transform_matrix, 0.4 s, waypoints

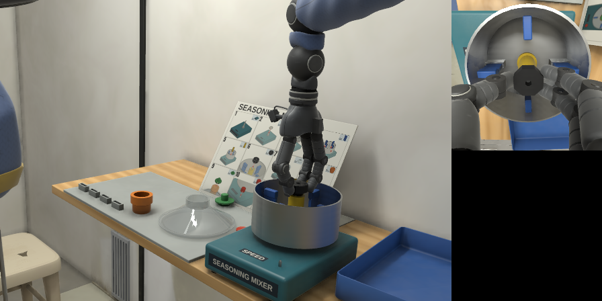R 675 -426 188, 1 -1 -100, 95 -32 2, 34, tips 0 -28 176, 15 29 178, -15 28 178. Base. Camera -327 -744 523, 87 43 -25, 46 -89 5
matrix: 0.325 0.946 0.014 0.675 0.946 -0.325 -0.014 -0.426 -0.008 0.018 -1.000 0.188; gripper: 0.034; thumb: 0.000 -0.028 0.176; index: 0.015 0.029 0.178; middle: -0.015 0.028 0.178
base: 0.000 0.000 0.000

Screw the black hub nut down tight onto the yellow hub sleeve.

matrix: 0.336 0.942 0.013 0.674 0.942 -0.335 -0.013 -0.426 -0.008 0.017 -1.000 0.188; gripper: 0.036; thumb: 0.000 -0.030 0.176; index: 0.015 0.031 0.178; middle: -0.015 0.029 0.178
